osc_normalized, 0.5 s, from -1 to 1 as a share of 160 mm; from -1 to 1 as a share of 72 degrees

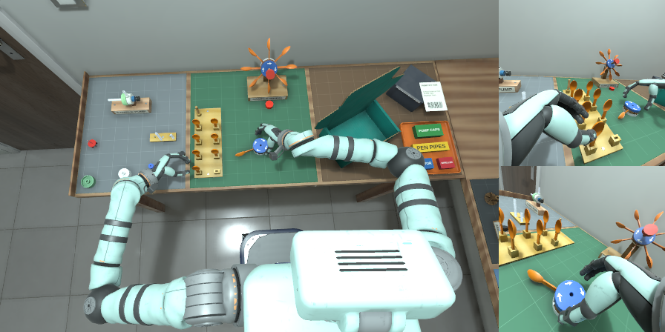R 499 86 50, -12 37 -92, 95 31 0, 66, tips 13 0 105, 17 79 105, 3 79 105. L 414 340 90, -1 -82 -57, -100 0 2, 21, tips 13 -22 104, 18 -56 105, 3 -56 105. Base. Camera 161 147 967, 27 -1 -96, -5 -100 0

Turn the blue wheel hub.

[0.001, -0.001, -0.030, -0.004, 0.000, 0.025, -0.65, 0.000, 0.000, 0.000, 0.000, 0.000, 0.000, 0.000, 0.000, 0.000, -0.003, -0.036, -0.031, 0.000, 0.000, 0.000, 0.46, 0.000, 0.000, 0.000, 0.000, 0.000, 0.000, 0.000, 0.000, 0.000, 0.000, 0.000, 0.000]
